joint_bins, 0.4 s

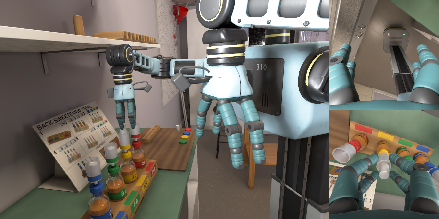R joints 91 47 -78 103 -86 101 157, 470 -181 272, 0 3 -100, 20 98 3, 17, tips 18 -17 131, 19 16 131, -19 17 131, -19 -17 131. L joints 115 64 -88 131 -65 101 -20, 331 201 330, 0 0 -100, 0 -100 0, 112, tips 19 66 131, 19 -66 131, -19 -66 131, -19 66 131. Torso joints 833. Base. Camera 517 514 485, -24 -94 -25, -96 26 -6

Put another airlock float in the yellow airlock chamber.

123 129 125 130 123 122 128 38 128 128 128 128 128 128 128 128 127 128 128 128 128 128 128 128 128 128 128 255 128 128 128 128 128 128 128 128 128 128 128 128 128 128 128 128
